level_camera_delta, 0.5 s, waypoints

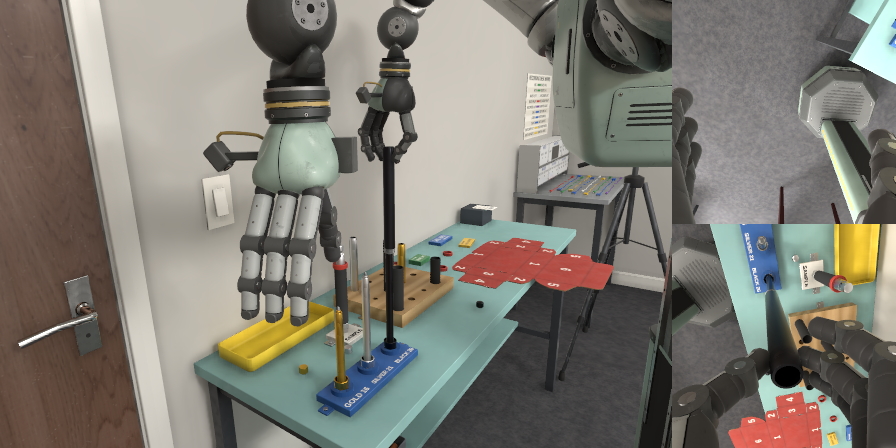R 104 95 898, -8 99 8, -73 -11 68, 17, tips 0 -18 144, 23 27 147, 0 17 146, -23 27 147. L -35 157 408, 0 100 0, 32 0 95, 126, tips 0 76 145, 23 -74 147, 0 -74 147, -23 -74 147. Base. Camera 524, -1 26 97, 100 4 0

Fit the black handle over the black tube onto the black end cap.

R497659500500500500485t500518492i500501500m500477490r500501500 L500500500 B500500500
